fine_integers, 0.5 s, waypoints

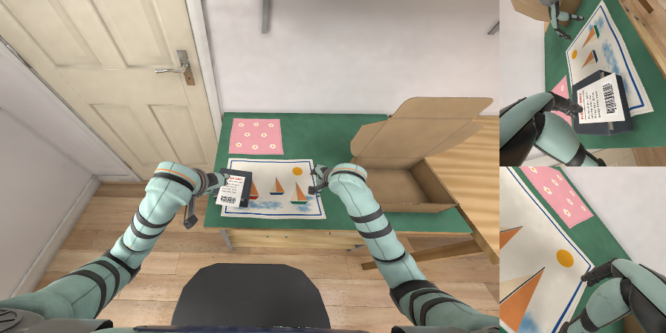R 456 -237 40, 0 -5 -100, 100 -1 0, 79, tips 13 -7 104, 18 84 106, 3 85 105. L 382 124 125, 24 34 -91, -58 80 15, 81, tips 13 10 103, 18 -89 104, 3 -90 105. Base. Camera 138 1 576, 59 1 -81, 2 -100 0
45616,-23743,3959,22042,21827,-556,7889,1266,-695,10435,1767,8376,10596,345,8533,10522,38153,12350,12451,-8153,26529,3741,8060,1272,1035,10330,1782,-8906,10425,344,-8955,10524,0,0,0

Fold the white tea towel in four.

45625,-23782,3927,22046,21834,-553,7871,1278,-700,10461,1774,8556,10620,342,8512,10523,38840,3938,11805,-108,26005,5169,8060,1270,1035,10330,1783,-8906,10425,344,-8955,10524,-4,1,1
